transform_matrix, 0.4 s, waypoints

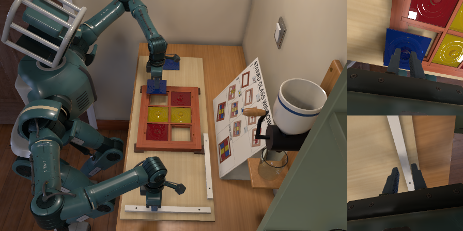R 411 -390 64, 0 0 -100, 0 -100 0, 28. L 395 178 89, 0 1 -100, 0 -100 -1, 21. Base. Camera 438 -934 1118, 2 67 -74, 100 1 4
right matrix: 1.000 -0.001 0.003 0.411 -0.001 -1.000 0.000 -0.390 0.003 0.000 -1.000 0.064; gripper: 0.028
left matrix: 1.000 -0.001 0.000 0.395 -0.001 -1.000 0.006 0.178 0.000 -0.006 -1.000 0.089; gripper: 0.021
base: 0.000 0.000 0.000

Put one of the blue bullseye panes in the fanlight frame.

right matrix: 1.000 -0.001 0.002 0.410 -0.001 -1.000 0.001 -0.391 0.002 -0.001 -1.000 0.065
left matrix: 1.000 -0.001 0.003 0.409 -0.001 -1.000 0.001 0.142 0.003 -0.001 -1.000 0.072; gripper: 0.000
